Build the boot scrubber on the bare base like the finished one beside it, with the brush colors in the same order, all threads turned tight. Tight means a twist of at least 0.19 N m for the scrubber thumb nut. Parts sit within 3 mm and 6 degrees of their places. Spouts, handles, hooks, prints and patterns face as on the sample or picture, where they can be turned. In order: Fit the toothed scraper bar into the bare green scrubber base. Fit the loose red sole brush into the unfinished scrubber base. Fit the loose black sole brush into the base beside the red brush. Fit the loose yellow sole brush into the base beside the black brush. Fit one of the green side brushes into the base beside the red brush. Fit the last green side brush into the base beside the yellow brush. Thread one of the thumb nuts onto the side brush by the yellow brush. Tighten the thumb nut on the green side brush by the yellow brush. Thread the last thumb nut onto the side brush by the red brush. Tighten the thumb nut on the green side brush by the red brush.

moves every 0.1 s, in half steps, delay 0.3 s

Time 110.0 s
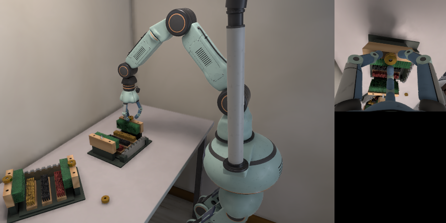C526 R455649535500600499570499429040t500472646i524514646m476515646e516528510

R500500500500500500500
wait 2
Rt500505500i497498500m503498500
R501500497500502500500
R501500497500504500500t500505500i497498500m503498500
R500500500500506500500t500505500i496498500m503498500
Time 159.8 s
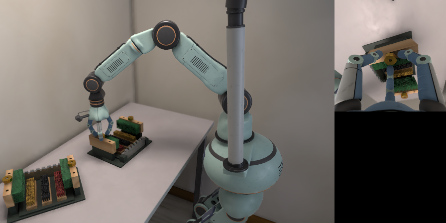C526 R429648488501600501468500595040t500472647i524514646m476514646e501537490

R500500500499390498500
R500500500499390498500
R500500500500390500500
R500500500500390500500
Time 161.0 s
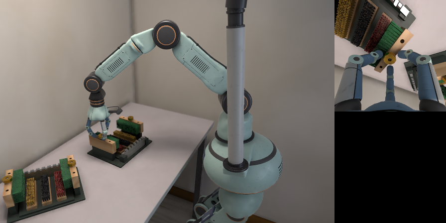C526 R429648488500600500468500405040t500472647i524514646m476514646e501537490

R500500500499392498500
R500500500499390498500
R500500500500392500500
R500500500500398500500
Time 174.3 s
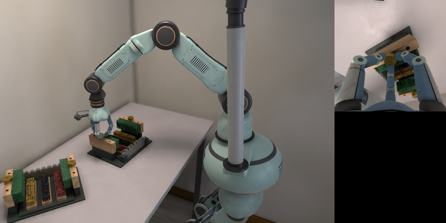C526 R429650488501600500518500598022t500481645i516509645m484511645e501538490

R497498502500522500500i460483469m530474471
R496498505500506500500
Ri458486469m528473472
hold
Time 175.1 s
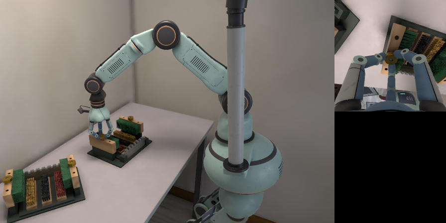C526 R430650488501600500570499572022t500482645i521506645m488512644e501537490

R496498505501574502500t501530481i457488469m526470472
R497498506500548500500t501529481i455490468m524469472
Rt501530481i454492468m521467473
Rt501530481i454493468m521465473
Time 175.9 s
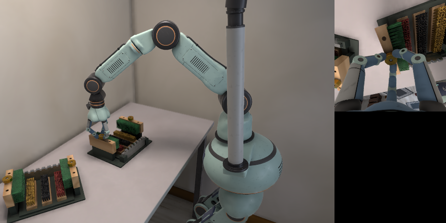C526 R429650488500600500597500523022t500482645i520502645m489515644e501538490

Rt500497500i503502500m497501500
Rt500496500i504503500m496501500
Rt500493501i504508501m491501501
Ri502509501m489498501
R500500500i500507501m491497501
Ri499504501m496497501
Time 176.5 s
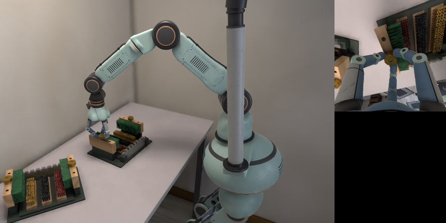C526 R429649488500600500597500522029t500478645i523503645m486518645e501537490

Ri500503500
Ri500502500
Rt500499500
hold
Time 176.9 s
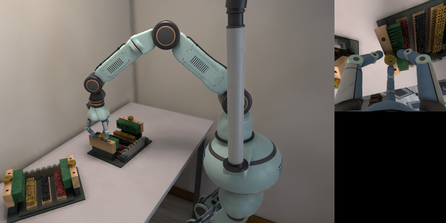C526 R429649488501600500598499522039t500473646i525513647m476515646e501538490

hold
R500500500500490500500m499500500
R500498500500474500500
R500498500500444500500
R500500500500418500500
R500500500500406500500
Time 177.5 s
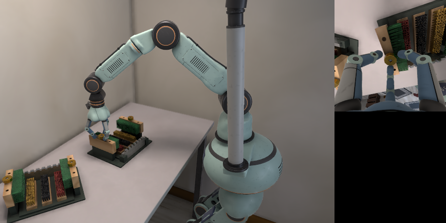C526 R429649488501600500596499528040t500472646i524514646m476514647e501538490

R500500500499404498500
R500500500499404498500
R500500500500404500500
R500500500500402500500
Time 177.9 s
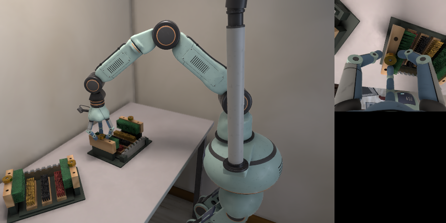C526 R429649488501600500555500583041t500472646i524514646m475514647e501537490

R500500500499404498500
R500500500499402498500
R500500500500410500500
R500500500500444500500
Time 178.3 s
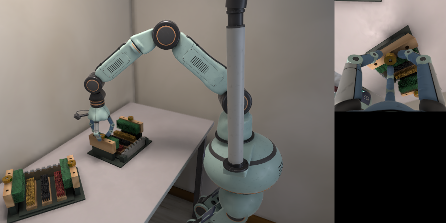C526 R429649488500600500494500600041t500472646i524514646m475514647e501537490

hold
R500500500500496500500
R500500500500500500500
hold
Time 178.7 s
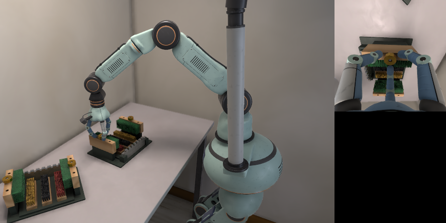C526 R429649488500600500445500584041t500472646i524514646m475514647e501537490

hold
Rt500511500i491495500m509494500
R502498499t500507498i490494497m511494496
Rt500503500i497498500m504498500
Ri499500500
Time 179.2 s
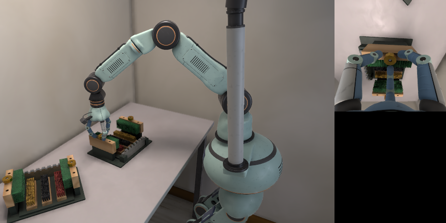C526 R429649488500600500445500584040t500472646i524514646m476514647e501537490

Rt500512495i485491492m516491492
Rt500525487i470483480m531482479
Rt500527484i467481474m534481473
R499498498500504500500t500526485m533481474
R499498498500526500500i467482474
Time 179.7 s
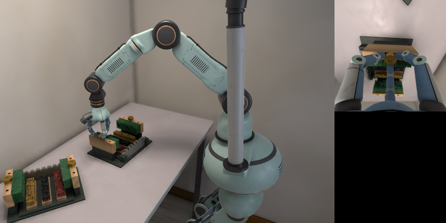C526 R429649488500600500445500584025t500479646i518510646m482510646e501537490

R499498498500550500500t500527484i465481472m535480472
R500498500500560500500t500529482i463481469m536478469
R500498500501562502500i462483469m534476469
R497498499501564502500i459486469m531474470
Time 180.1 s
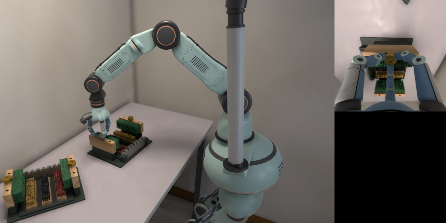C526 R429649488501600500452500588022t500481645i517508645m484510645e501537490

R497498499501562502500i457489469m528472471
R496496500501562502500i455492469m525469472
R494496501501560502500i454495469m523467472
R492496502500540500500t501526484i454498470m520465473
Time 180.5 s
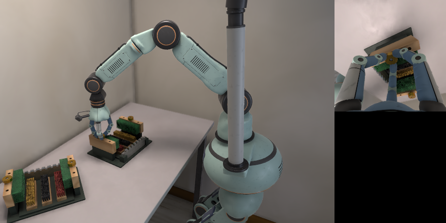C526 R430649488501600500496500600022t500483644i522501644m491516644e501537490

Rt501524485i453502471m516463474
Rt501523485i453505472m513461475
Rt502522486i453507473m511460476
Rt501517491i459501477m514468480
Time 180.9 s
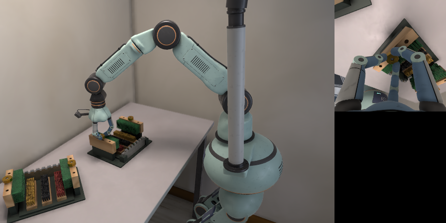C526 R430650487501600500533500594023t500485644i524496644m498519642e501537490

Rt500506497i484499494m506489495
Rt500499500i501500500m499501500
Rt500497500i503502500m497501500
Rt500496500i504503500m495502500
R495498503501502502500t500492501i504510502m487503502
Rt500491501i501511502m483499502
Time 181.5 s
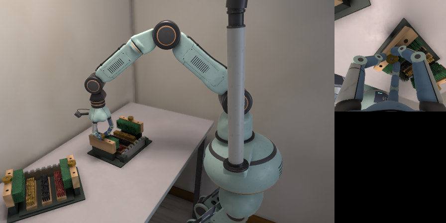C526 R430649488502600500534500594026t500483644i525495644m498520643e501537490

Rt500494502i499510502m486496503
R500500500t500498501i497509501m492494502
Rm496495501
Rm498496500
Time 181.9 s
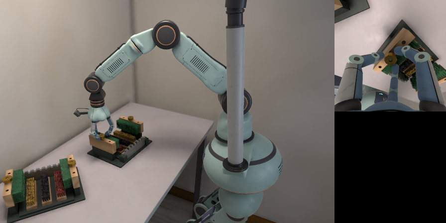C526 R429649488501600500535500594038t500474645i528504645m485522645e501537490

Rm499498500
Ri500501500
R500498500t500493500i506505500m494503500
R500488500t500485500i512508500m487507500
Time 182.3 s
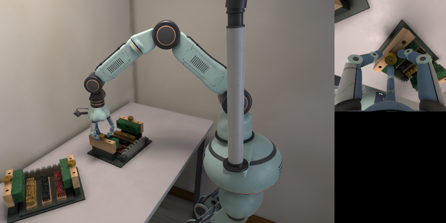C526 R429649488501600500535500593040t500472646i525513646m476515646e501537490

R500472500
R506448499
R513430499i503502500
R530426499
R547432498
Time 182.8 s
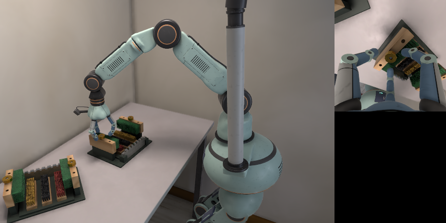C526 R429646488500600500535500593064t500459646i534519646m466520647e502536490

R563444498
R575458498
R580468497500500500500
R575476498
